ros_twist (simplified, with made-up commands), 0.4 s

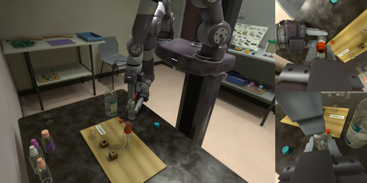R 388 97 55, 68 59 -43, 66 -75 1, 36. L 385 95 138, 1 0 -100, 73 69 0, 28. Base. Camera 673 730 537, -39 -79 -48, -91 42 4

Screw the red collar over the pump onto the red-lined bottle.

right_twist: {linear: {x: 0.000, y: 0.000, z: 0.000}, angular: {x: 0.00, y: 0.00, z: 0.00}}
right_gripper: {position: 0.028}
left_twist: {linear: {x: 0.005, y: 0.000, z: -0.038}, angular: {x: -0.01, y: -0.02, z: 0.00}}
left_gripper: {position: 0.001}
cmd_vel: {linear: {x: 0.000, y: 0.000}, angular: {z: 0.000}}
